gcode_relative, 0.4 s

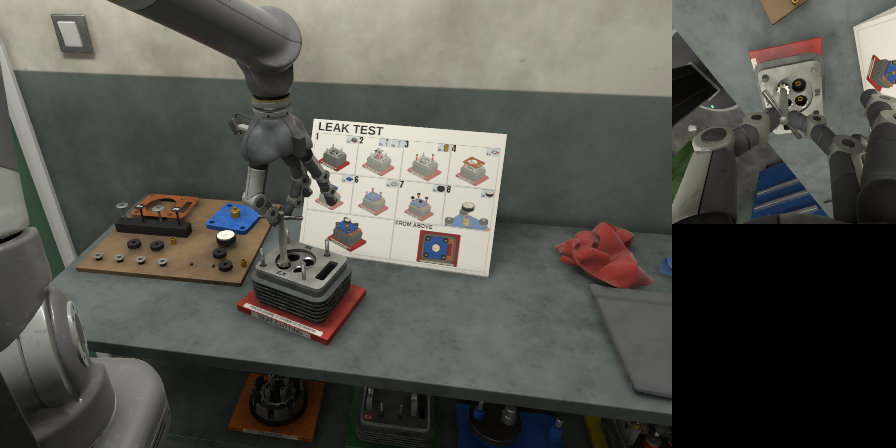R 459 -215 210, 0 -1 -100, 76 -65 1, 5, tips 0 -16 174, 30 95 177, 0 13 176, -30 99 175. Base. Camera -267 -322 622, 86 1 -52, 1 -100 0

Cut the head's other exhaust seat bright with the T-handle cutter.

G91 G1 X0.5 Y-0.5 Z0.4 A0.2 B0.0 C45.0 S0.0
